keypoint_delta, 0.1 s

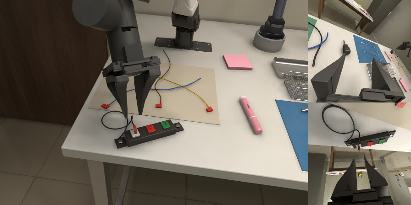R -25 335 367, 23 78 -58, 93 0 37, 27. L 743 301 505, -55 30 -78, -82 -40 42, 75. Camera 408, 4 65 76, 100 -5 0

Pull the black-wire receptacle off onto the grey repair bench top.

R504512495499503504499503504
